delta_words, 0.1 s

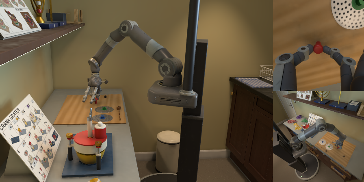R -299 620 1885, 0 100 0, -34 0 -94, 22, tips 0 -25 176, 30 123 158, 0 21 177, -30 123 158. Base. Camera 672, 1 28 96, 100 -3 0

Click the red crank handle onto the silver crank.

R right 0 close 16t500512496i500490508m500481493r500492506 B500500500
